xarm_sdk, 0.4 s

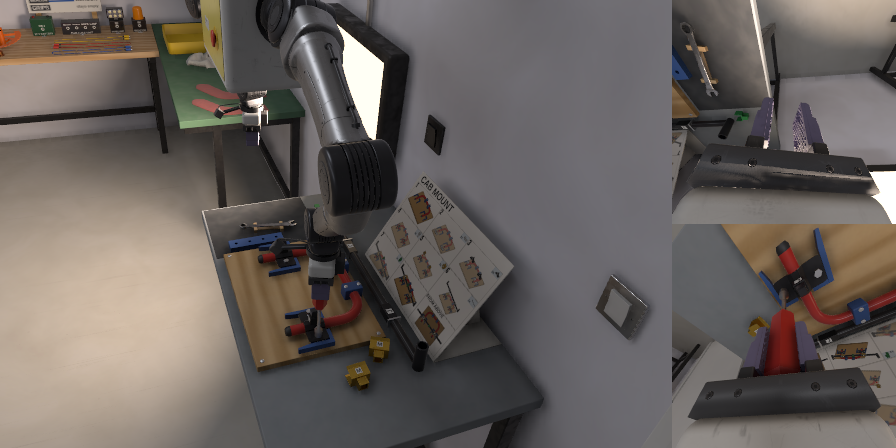R 50 -376 190, 0 0 -100, 37 93 0, 29. L 62 321 207, 0 0 -100, 26 96 -1, 28. Base. Camera -266 -1189 993, 31 75 -58, 94 -35 6
right.set_servo_cartesian([50.4, -376.2, 189.6, -180.0, 0.2, 158.2])
right.set_gripper_position(262)
left.set_servo_cartesian([61.9, 321.3, 207.0, -179.7, 0.0, 164.8])
left.set_gripper_position(250)
base.move(0.0, 0.0, 0.0)

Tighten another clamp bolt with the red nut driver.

right.set_servo_cartesian([49.4, -376.9, 189.9, -179.8, 0.5, 104.6])
right.set_gripper_position(0)
left.set_servo_cartesian([62.0, 321.0, 206.8, -179.7, 0.0, 164.8])
base.move(0.0, -0.1, 0.0)
